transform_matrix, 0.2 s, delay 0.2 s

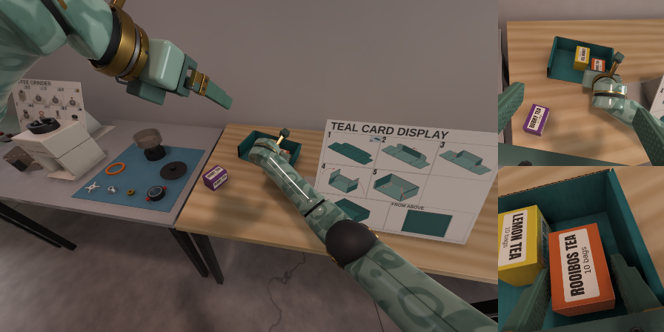R 716 -33 42, 72 -28 -64, -36 -93 1, 59. L 495 151 360, 71 -32 -63, -40 -92 1, 110. Base. Head 9 43. Camera 192 12 476, 72 11 -68, 15 -99 0
right matrix: 0.601 -0.357 0.715 0.716 -0.223 -0.934 -0.278 -0.033 0.767 0.008 -0.641 0.042; gripper: 0.059
left matrix: 0.582 -0.399 0.708 0.495 -0.244 -0.917 -0.316 0.151 0.776 0.011 -0.631 0.360; gripper: 0.110
base: 0.000 0.000 0.000
head: 0.149 0.751

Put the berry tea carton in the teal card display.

right matrix: 0.601 -0.355 0.716 0.710 -0.223 -0.935 -0.277 -0.031 0.767 0.007 -0.641 0.050; gripper: 0.064
left matrix: 0.581 -0.404 0.706 0.498 -0.247 -0.915 -0.320 0.154 0.775 0.012 -0.631 0.350
head: 0.148 0.750
